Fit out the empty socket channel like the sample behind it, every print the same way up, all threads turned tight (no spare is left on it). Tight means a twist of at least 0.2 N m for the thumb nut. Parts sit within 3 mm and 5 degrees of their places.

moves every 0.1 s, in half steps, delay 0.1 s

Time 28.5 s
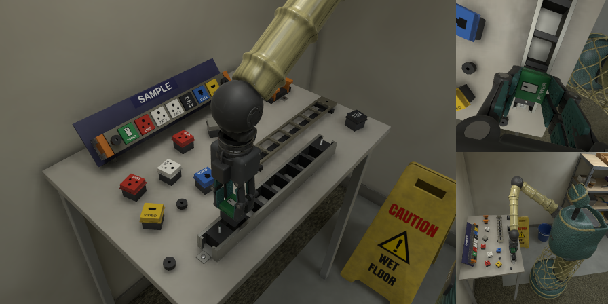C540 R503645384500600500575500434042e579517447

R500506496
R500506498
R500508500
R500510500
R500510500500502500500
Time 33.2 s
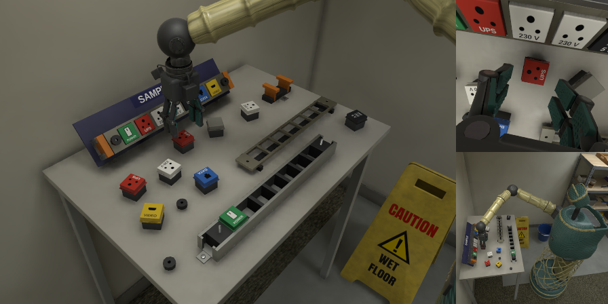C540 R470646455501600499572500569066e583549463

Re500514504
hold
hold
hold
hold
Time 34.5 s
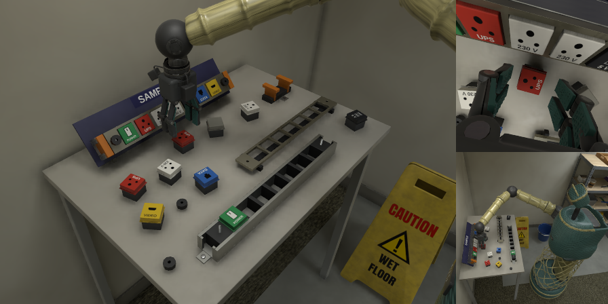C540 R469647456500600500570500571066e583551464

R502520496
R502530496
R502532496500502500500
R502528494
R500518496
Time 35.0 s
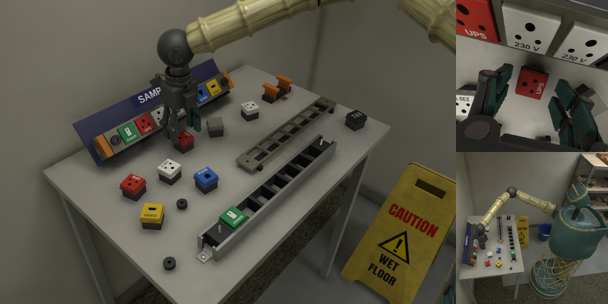C540 R469654456500600500571500571066e582553464

R500508498
R500502498
R500500498500500500472
hold
hold
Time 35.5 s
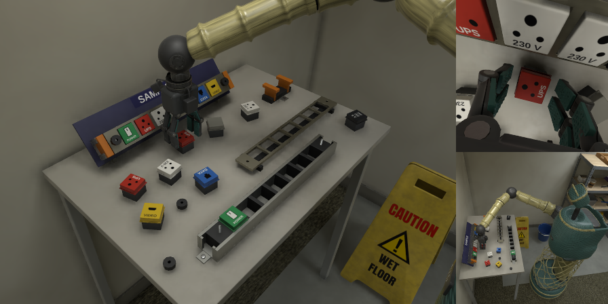C540 R469656455500600500571500571055e581554464

hold
hold
R500500498500500500494
hold
hold
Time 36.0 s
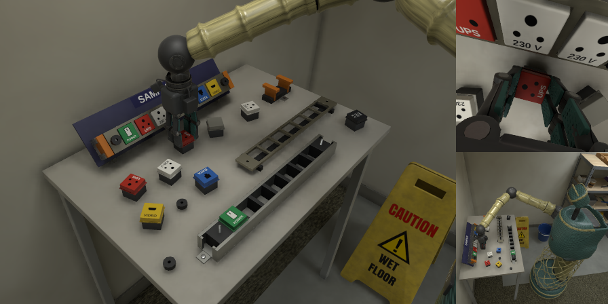C540 R469656455500600500571500571042e581554464

hold
R500492500
R500482500
R500462500
R500444498e514480501
R505432492500504500500
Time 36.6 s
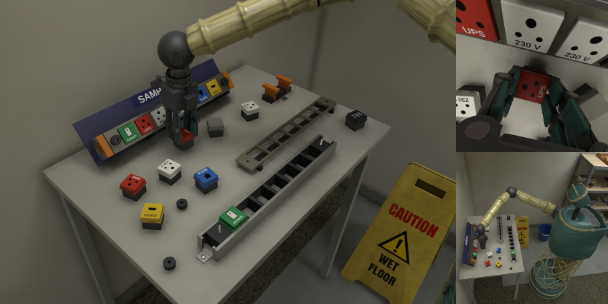C540 R469651455500600500571500571042e583550464

R511436485500510500500
R522452469500522498500
R533472450500534498500
R547488431500548498500e528466500
R558494414498560498500e532466500
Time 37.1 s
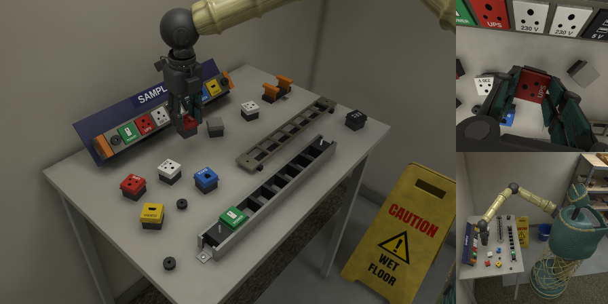C540 R475638447500600501584500555042e589540463

R566498404498568500500e530460496
R573498397500572498500e527454492
R573498395500574498500e519452487
R573500395498574498500e513450483
R571500396498572498500e505450478
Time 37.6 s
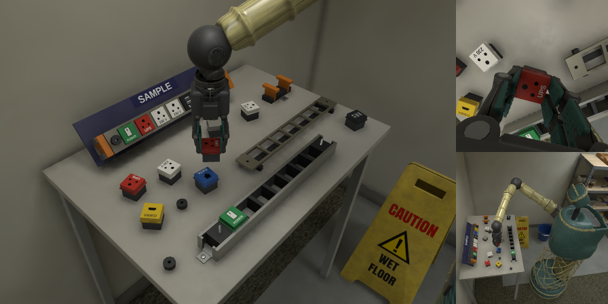C540 R494638420499600501600501492042e596527461

R569500400498570498500e500452476
R562502412498562498500e496458476
R551504425498552498500e491466477
R536514446498538498500e485480481
R522524467500524498500e483494489
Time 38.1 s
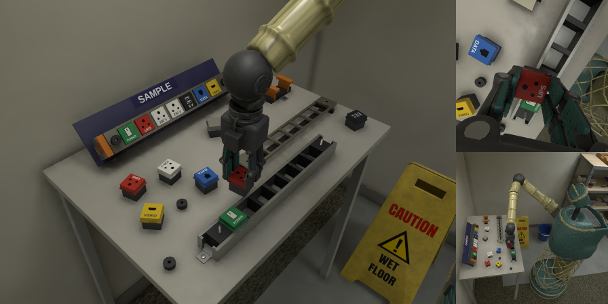C540 R510639397500600500580500440042e594517454

R509526483500512500500
R502520494
R502510498
hold
hold
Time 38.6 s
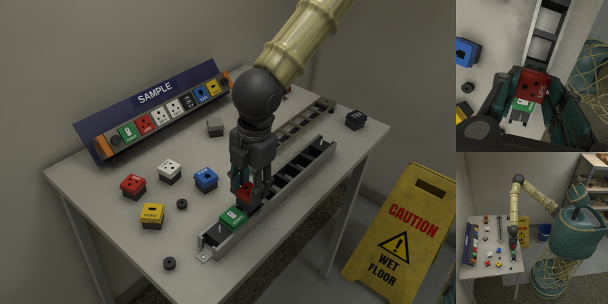C540 R512644394500600500575500434042e592518454

hold
R498502500
R500508498
R500510498
R500506500
R500504500
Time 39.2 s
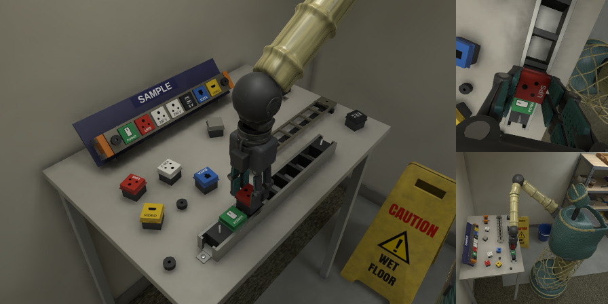C540 R512645394500600500575500434042e591518454

R500506500
R500510498
R498510498
R500510498
R500510500
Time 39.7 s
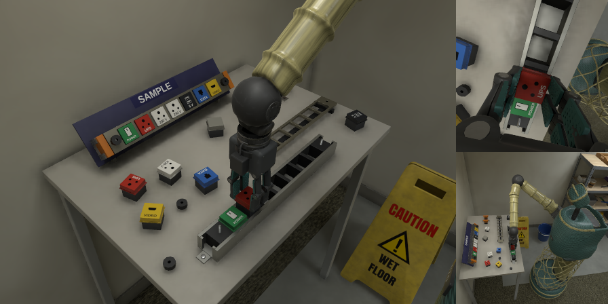C540 R512648394500600500575500434042e589519454

R500510500
R500510500
R500510500
R500510498
R500510498e496512506
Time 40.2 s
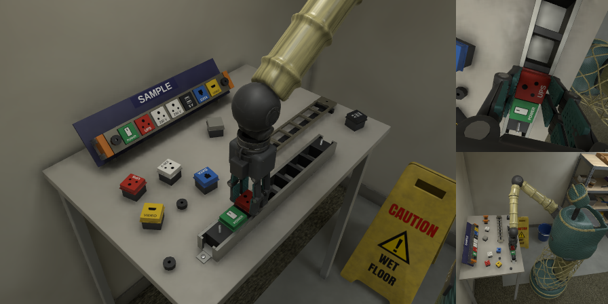C540 R512651394500600500575500434042e588520453

R500510500e496512506
R500510500
R500510500
R500508500
hold
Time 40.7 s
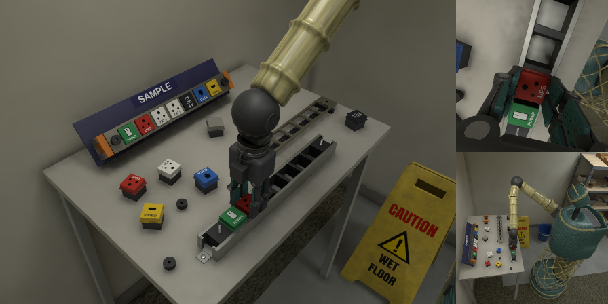C540 R512653394499600500575501434042e587522454

hold
R500500500500500500500
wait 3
R500500500500500500514
hold
hold
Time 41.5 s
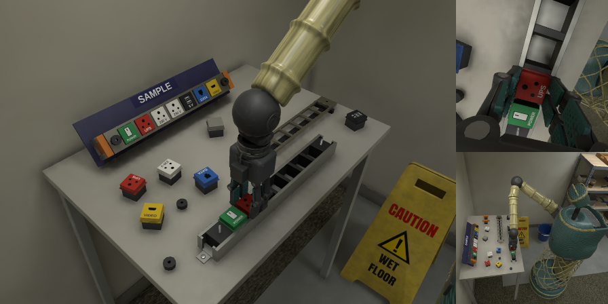C540 R512653394499600500575501434057e587522454

hold
R498498498
R500494498
R500484500500502498510
R496466502500506498500
R490456505500514500500
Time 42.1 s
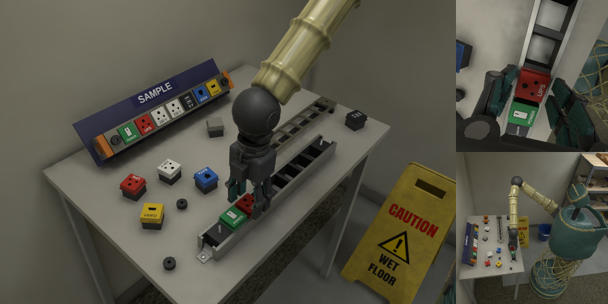C540 R512651394500600500574500433065e588520453

R483464509500530500500e514484497
R475478516500546500500e500490494
R462490526500566498500e487488487
R452498529500582498500e475486480
R448502531500592500500e470486476
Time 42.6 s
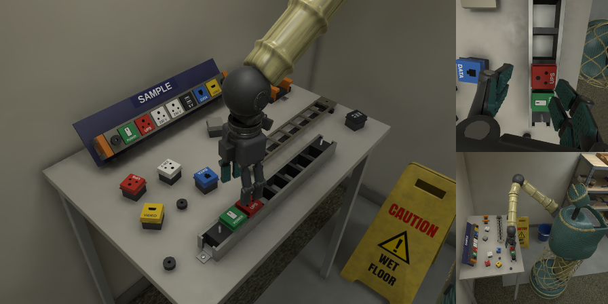C540 R505644399500600500540500408066e587516451

R444500534500596500500e468484474
R444500536500598500500e464484470
R444500536500600500500e462482465
R444500536502600500500e460484465
R444498536502600498500e458486463
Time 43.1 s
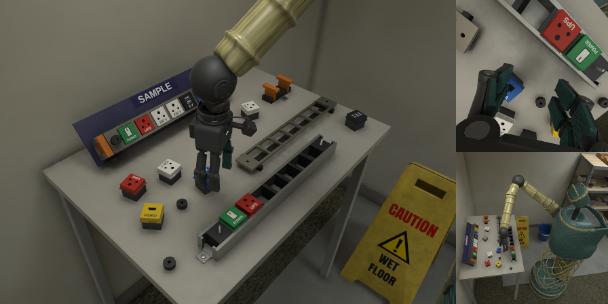C540 R490644408500600499451499413066e577512443

R444500536500600498500e456486461
R444500536500600500500e457488459
R444500536502598500500e457490459
R446500535502596500500e455492457
R448500533502592500500e455494457
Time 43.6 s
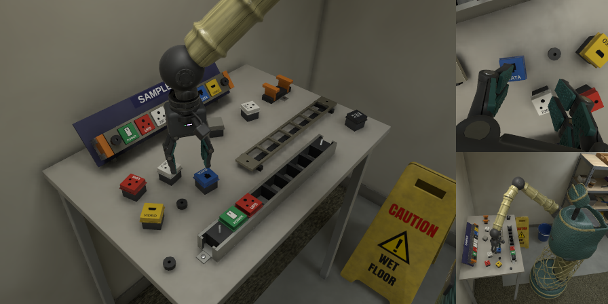C540 R474644419500600500401500488066e565509432

R454502529502584500500e458500461
R462508526500568500500
R473514518500550500500
R483516511500530500500
R492514505502516500500
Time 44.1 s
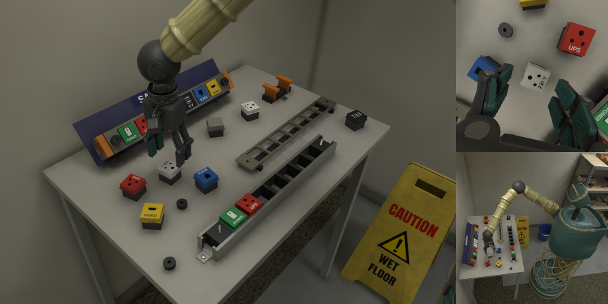C540 R464646426500600499413500550066e556511425

R496506502
R500500500500502500500
hold
hold
R500500498
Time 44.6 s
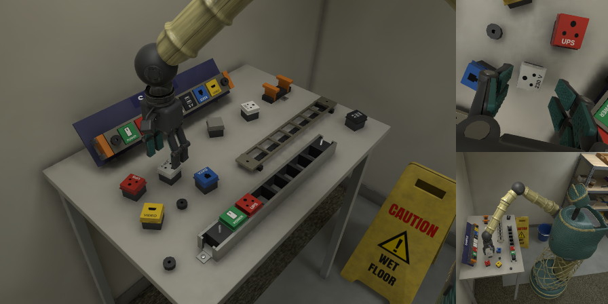C540 R463647426500600500416500554066e555511424

hold
hold
R500502500
R500508500
R500518498
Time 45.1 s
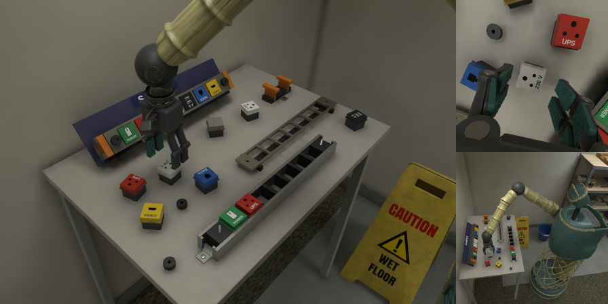C540 R463648426500600500416500554066e555512424

R502526496500498500500
R502530498e492516505
R502526498e491516507
R502522498e494512504
R500512498
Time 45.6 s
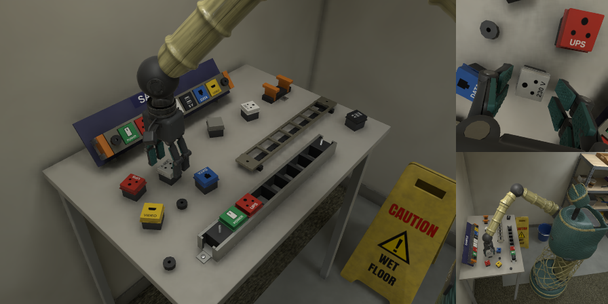C540 R464655425500600500415500553066e552515425

hold
R500498500500500500472
hold
hold
hold
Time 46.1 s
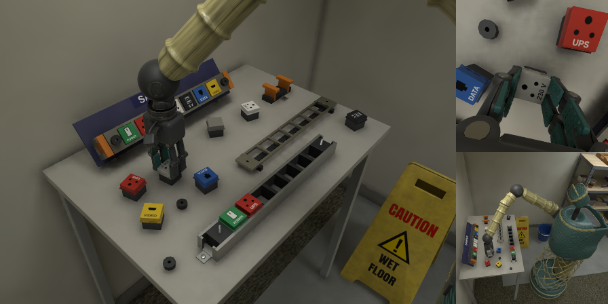C540 R464656425500600500415501553042e552516425

hold
R500500500502500502494
hold
R500500500500500500500
hold
hold
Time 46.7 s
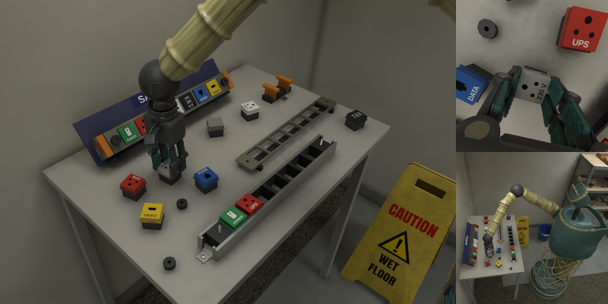C540 R464656426500600500415500553042e552516425

R498494498
R498488498
R500468500
R502448500500498500500
R504434498500494500500e530468504
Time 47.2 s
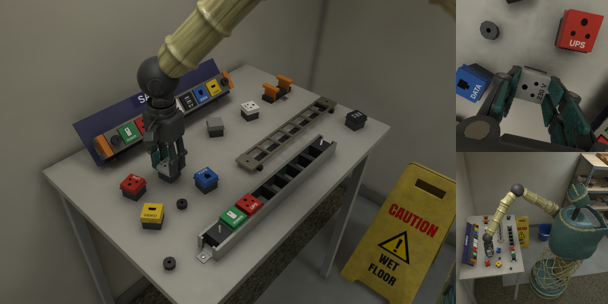C540 R464651426500600500415500553042e554512424

R510434495500486500500
R521450491500470500500
R531468488500452500500
R545486483500432500500e548496539
R555494480500416500500e555504550
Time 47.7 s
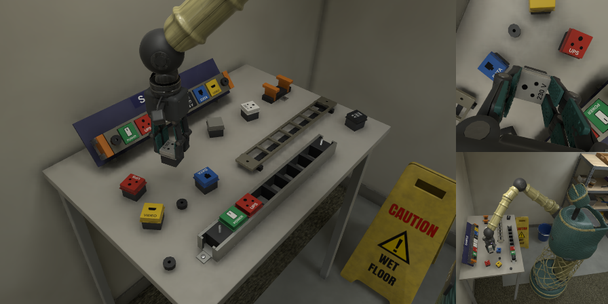C540 R471638423499600501402499519042e565505429

R564500476498406500500e559508554
R566500474498400500500e559510552
R568500472500398500500e561512552
R568498472500398500500e561516550
R570498474500398500500e559518548
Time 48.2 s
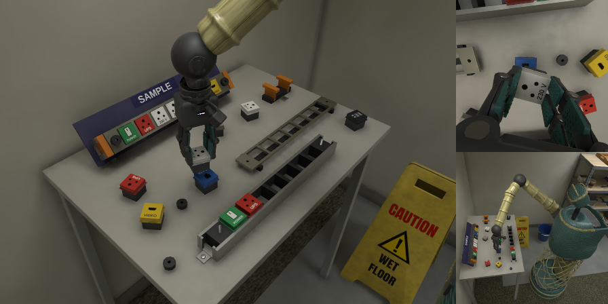C540 R487638417499600501420500440042e582508442

R568500474500398500500e557520546
R568500472498396500500e555522542
R568500472500396498500e556524540
R566498474500398500500e554524536
R566500474500400500500e552522533
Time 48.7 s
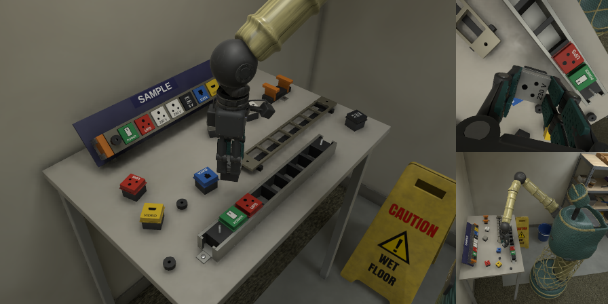C540 R505638409500600501504501400042e597513453

R560500476498408500500e546520529
R553504479500420498500e537518522
R539510485500440500500
R527520490500458500500
R514524493500476498500
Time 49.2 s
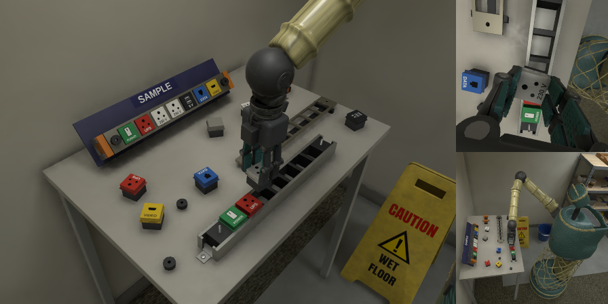C540 R519640404499600500570501428042e606518459

R504522496
R500514498500498500500
hold
R502500500
hold
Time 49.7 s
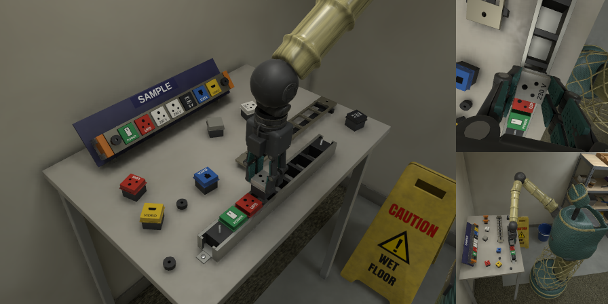C540 R521644404500600500575500434042e604519459

hold
R500502498
R502506498
R502510500
R500508500e500510506
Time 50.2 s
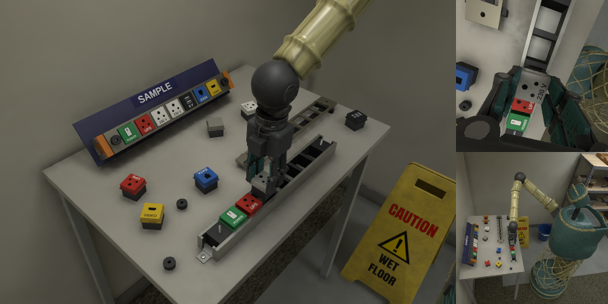C540 R521645404500600500575500434042e604520459

R500506500
R500506500
R500508498
R500510498
R500512500
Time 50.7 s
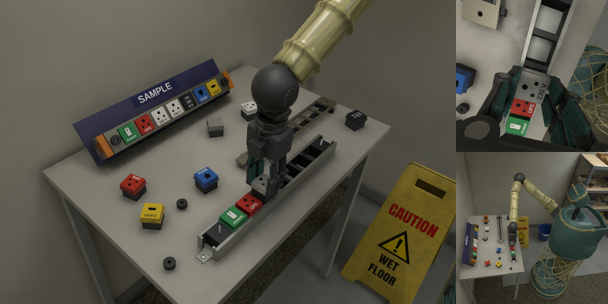C540 R521647404500600500575500434042e603521460

R500512500
R500510498
R500510498
R500510498
R500508500
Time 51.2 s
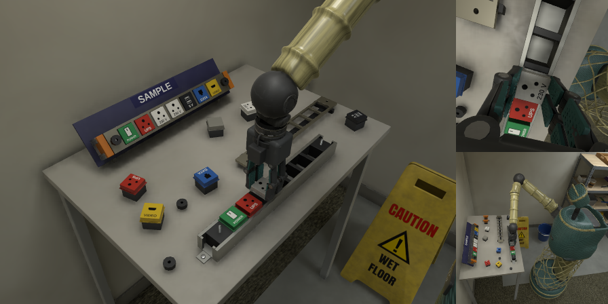C540 R521650404500600500575500434042e601522460

R500508500
R500510498
R500510498
R500510498
R500510500
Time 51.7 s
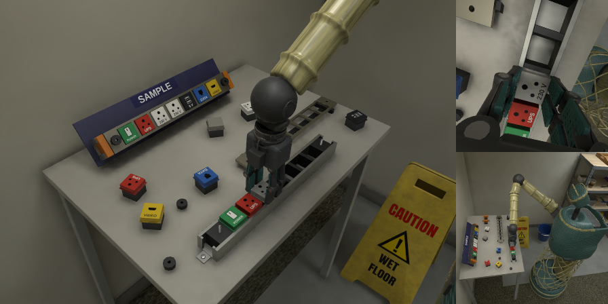C540 R521653404500600500575500434042e600523460

hold
hold
R500500500500500500500
hold
hold
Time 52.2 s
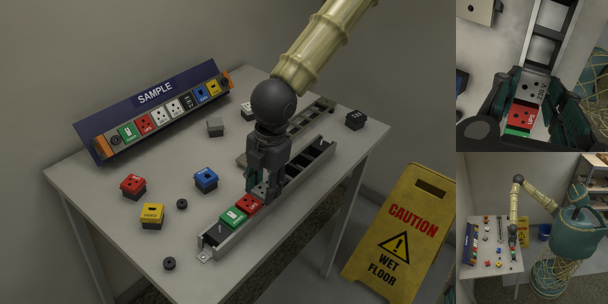C540 R521653404500600501575501434042e599523460

hold
R500500500500500500514
hold
hold
hold
hold
